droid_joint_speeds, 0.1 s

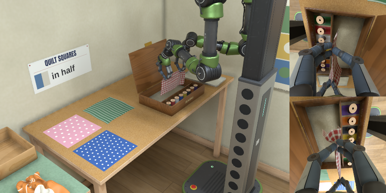R joints -28 -11 114 -19 -67 -150, 426 -79 201, 0 0 -100, -100 0 0, 0, tips 0 -10 147, 12 4 147, -12 4 148. L joints -23 -10 113 -16 -66 -155, 442 91 202, 0 0 -100, 100 0 0, 0, tips 0 -5 141, 12 -21 145, -12 -20 145. Torso joints 839. Base. Camera -569 1425 965, 58 -66 -48, -76 -65 -4

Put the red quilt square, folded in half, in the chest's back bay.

[0.08, -0.03, 0.02, 0.06, 0.04, -0.06, 1.00, 0.000, 0.000, 0.000, 0.000, 0.000, 0.000, 0.000, 0.000, 0.000, -0.07, 0.03, -0.03, -0.06, -0.03, 0.06, 1.00, 0.000, 0.000, 0.000, 0.000, 0.000, 0.000, 0.000, 0.000, 0.000, 0.000, -0.001, 0.004, 0.00]
